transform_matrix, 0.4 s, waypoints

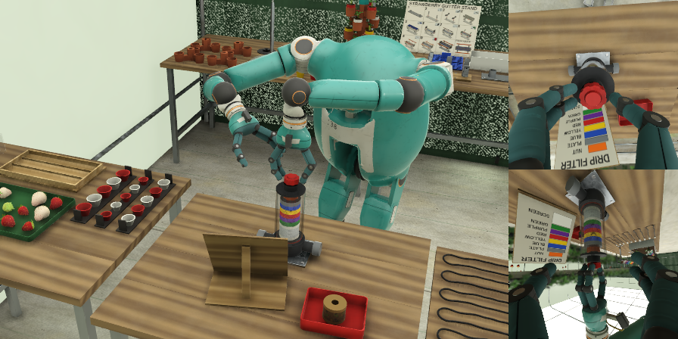R 547 -42 247, 27 81 -52, -95 31 -1, 109, tips 0 -64 146, 12 63 146, -12 62 146. L 588 87 248, 0 -1 -100, -20 98 -1, 46, tips 0 32 145, 12 -31 147, -12 -31 147. Base. Camera 1661 782 975, -69 -53 -49, -61 79 1
right matrix: -0.152 -0.952 0.266 0.547 -0.497 0.306 0.812 -0.042 -0.854 -0.009 -0.520 0.247; gripper: 0.109; thumb: 0.000 -0.064 0.146; index: 0.012 0.063 0.146; middle: -0.012 0.062 0.146
left matrix: -0.980 -0.200 0.003 0.588 -0.200 0.980 -0.006 0.087 -0.002 -0.007 -1.000 0.248; gripper: 0.046; thumb: 0.000 0.032 0.145; index: 0.012 -0.031 0.147; middle: -0.012 -0.031 0.147
base: 0.000 0.000 0.000

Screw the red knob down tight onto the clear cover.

right gripper: 0.110; thumb: 0.000 -0.063 0.146
left matrix: -0.954 -0.299 0.004 0.588 -0.299 0.954 -0.005 0.087 -0.002 -0.005 -1.000 0.248
